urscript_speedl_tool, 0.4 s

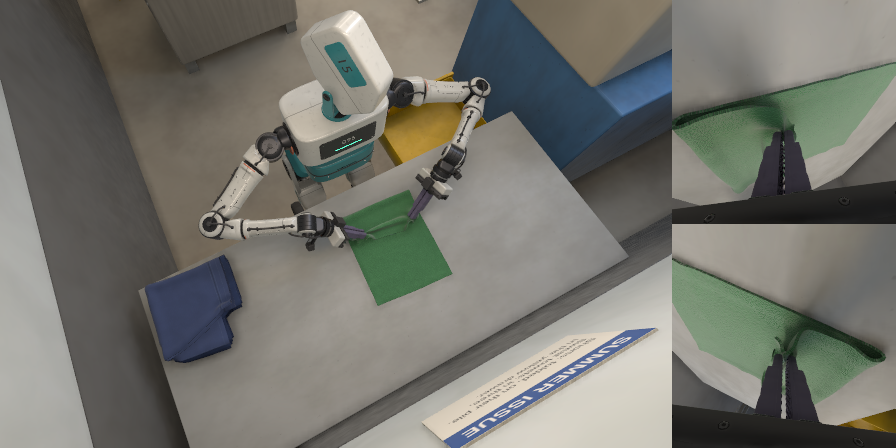R 62 1301 419, 70 71 10, -43 31 85, 6. L 255 1303 494, -44 71 -55, 52 -30 -80, 3. Base. Camera 2154, -2 94 33, 100 2 0

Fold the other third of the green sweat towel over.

speedl(in_tool([0.007, -0.019, -0.002, 0.02, 0.02, 0.07]), a=5) # right
rq_move(240) # right
speedl(in_tool([0.001, 0.014, 0.000, -0.05, 0.03, -0.06]), a=5) # left
rq_move(255) # left
set_base([0.000, 0.000, 0.000])
